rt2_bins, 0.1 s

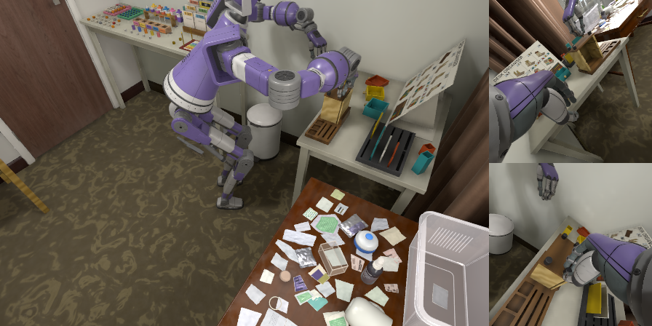R 519 -201 917, 0 0 -100, 57 82 0, 8, tips 16 34 124, 24 57 125, 6 57 126, -11 43 56. L 500 163 872, 9 -15 -98, -49 85 -18, 18, tips 15 -30 124, 24 -63 125, 7 -64 126, -10 -40 66. Base. Camera 108 -1185 1590, 0 68 -74, 100 -4 -3

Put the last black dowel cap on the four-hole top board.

0 128 128 126 128 128 128 255 128 128 128 128 128 128 128 128 128 128 128 128 128 128 128 128 128 128 207 128 128 128 128 128 128 128 128 128 128 128 128 128 128 128
